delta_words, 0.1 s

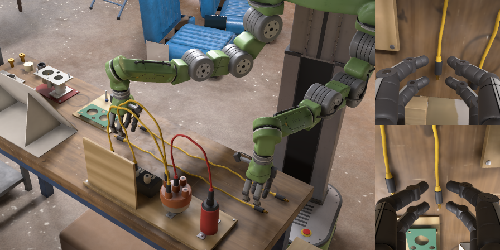R -210 1132 1482, 3 100 0, -60 1 -80, 26, tips 18 -21 147, 18 21 146, -18 21 147, -18 -22 146. L 229 1135 1153, -3 100 -2, 53 3 84, 26, tips 18 21 147, 18 -21 147, -18 -21 146, -18 21 146. Base. Camera 1192, 1 60 80, 100 -1 0

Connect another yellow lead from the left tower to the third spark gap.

R left 8 down 1 away 5 tipaway 0t500500500i500500500m500500500r500500500 L left 1 up 1 away 1 tipaway 1 tipright 1 open 1t500500500i500499500m500499500r500500500 B500500500
